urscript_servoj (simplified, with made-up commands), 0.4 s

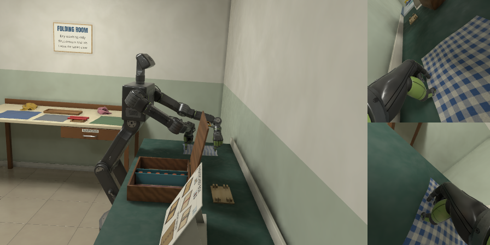R joints 60 -4 -94 72 77 -45 -27, 355 203 16, 0 1 -100, -14 99 1, 22, tips 14 19 125, 15 69 127, 6 43 75, -10 40 66, -21 39 60. L joints 58 22 -49 30 91 -75 -91, 584 227 15, 0 -1 -100, -13 99 -1, 17, tips 15 -25 124, 15 -70 126, 6 -43 74, -10 -40 66, -21 -39 59. Torso joints 475. Base. Camera 568 -2193 777, -10 97 -23, 99 11 6
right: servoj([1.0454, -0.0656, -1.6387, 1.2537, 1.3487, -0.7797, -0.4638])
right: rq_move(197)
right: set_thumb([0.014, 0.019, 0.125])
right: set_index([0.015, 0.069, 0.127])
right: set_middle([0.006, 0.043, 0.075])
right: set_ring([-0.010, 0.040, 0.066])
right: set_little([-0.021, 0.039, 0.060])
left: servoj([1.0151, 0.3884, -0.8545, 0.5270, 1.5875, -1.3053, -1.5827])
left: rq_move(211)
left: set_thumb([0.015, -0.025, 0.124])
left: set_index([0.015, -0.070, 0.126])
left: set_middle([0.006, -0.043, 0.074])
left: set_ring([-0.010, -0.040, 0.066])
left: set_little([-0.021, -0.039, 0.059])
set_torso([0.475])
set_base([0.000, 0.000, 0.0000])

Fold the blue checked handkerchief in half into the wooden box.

right: servoj([1.0415, -0.0642, -1.6433, 1.2464, 1.3487, -0.7826, -0.4687])
right: rq_move(242)
right: set_thumb([0.014, 0.020, 0.125])
right: set_index([0.016, 0.057, 0.126])
right: set_middle([0.006, 0.043, 0.074])
right: set_little([-0.021, 0.040, 0.059])
left: servoj([1.0163, 0.3827, -0.8591, 0.5099, 1.5793, -1.2990, -1.5880])
left: rq_move(228)
left: set_thumb([0.015, -0.030, 0.124])
left: set_index([0.015, -0.068, 0.125])
left: set_middle([0.006, -0.044, 0.074])
left: set_ring([-0.010, -0.040, 0.065])
set_base([0.000, 0.000, 0.0003])
